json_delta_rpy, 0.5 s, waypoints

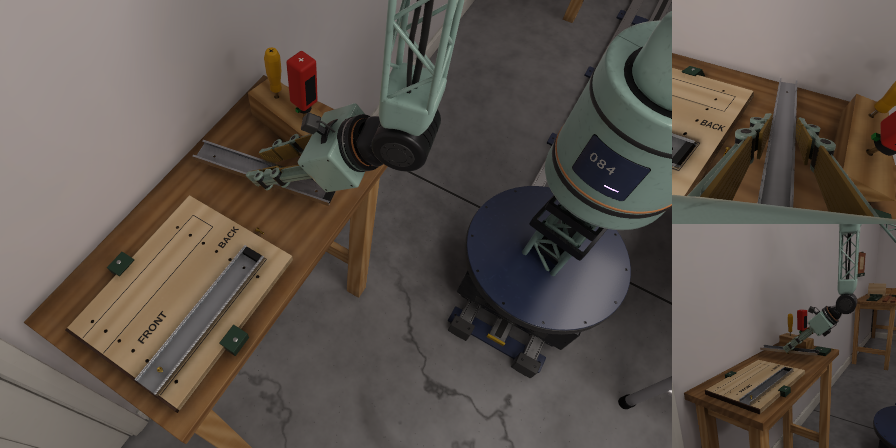R 636 -472 75, 29 -71 -65, -92 -38 1, 44. Base. Camera 973 46 907, -35 -35 -87, -70 71 0

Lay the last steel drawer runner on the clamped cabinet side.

{"arm": {"position": {"x": 123.9, "y": 0.5, "z": 22.8}, "rotation": {"roll": 0.2, "pitch": -0.4, "yaw": 33.8}, "grip": 0.19}, "base": {"forward": -0.1, "left": 0.1, "turn_left": 0.0}}
